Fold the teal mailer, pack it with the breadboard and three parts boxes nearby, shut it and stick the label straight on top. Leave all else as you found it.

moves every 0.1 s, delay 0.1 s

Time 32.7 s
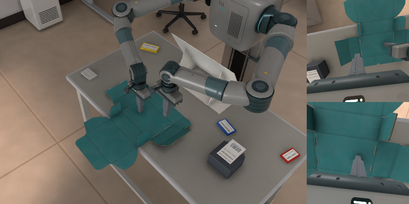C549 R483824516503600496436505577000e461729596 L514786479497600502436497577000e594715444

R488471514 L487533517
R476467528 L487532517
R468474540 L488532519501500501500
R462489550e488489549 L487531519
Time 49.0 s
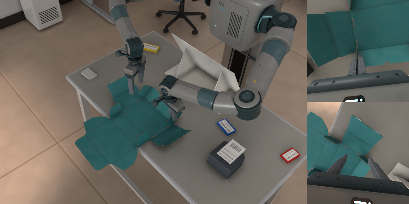C549 R478799534500600501547499588085e455712613 L525814495516598513436500577002e590731448

R497500496501515500500 L495504496514499483500
R497500496500516500503 L495504496514499483500
R497500496500516500500 L495505496514500483500
R497500497500516500500 L495505496514500483500
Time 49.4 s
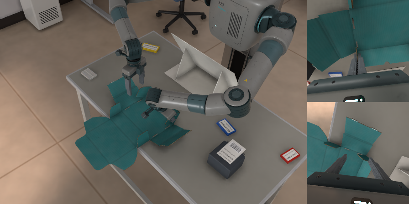C549 R476799532501600501562499579088e455713612 L523814494536589530436500577002e582734454

R497500497500516500500 L495506496513500483500
R497501497500515500500 L496506497512500485500
R498500497500511500500 L498505499508500490500
L499504500504500495500
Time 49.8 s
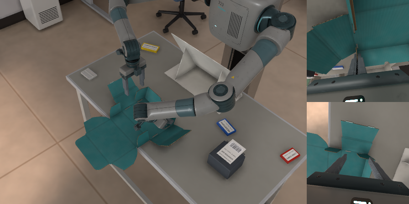C549 R475799531501600501575498566088e455714611 L522815492552574543436500577002e570740466

L501503501
hold
hold
hold
R501505500496500505500
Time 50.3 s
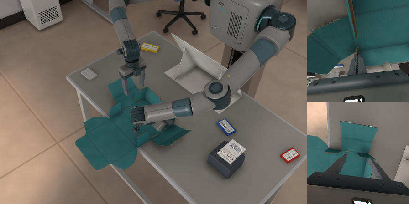C549 R475799531501600501577498564088e455714611 L521815492555571545436500577002e566742470

R500510500492500510500
R500513500489500514500
R500512500489500514500e499506509
R501508499491500510500e499503507
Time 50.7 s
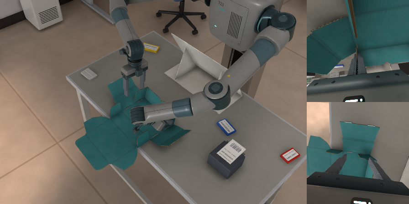C549 R474802531493600495577509563088e455715613 L521815492555571545436500577002e566742470

Re500502502
R501506500
L501503502500499501540
R500507500 L501503502500499501540
